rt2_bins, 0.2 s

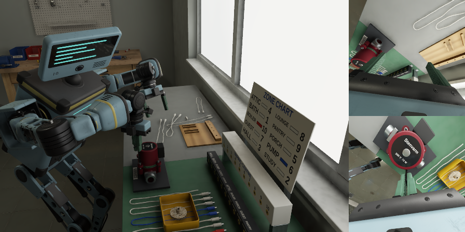R 487 -103 163, 0 0 -100, 100 -6 0, 4. L 446 191 200, 32 -15 -94, 42 91 0, 110. Base. Camera 997 -986 737, -33 85 -40, 94 35 -4

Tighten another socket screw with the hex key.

0 127 129 128 128 128 37 254 128 128 128 128 128 128 0 128 128 128
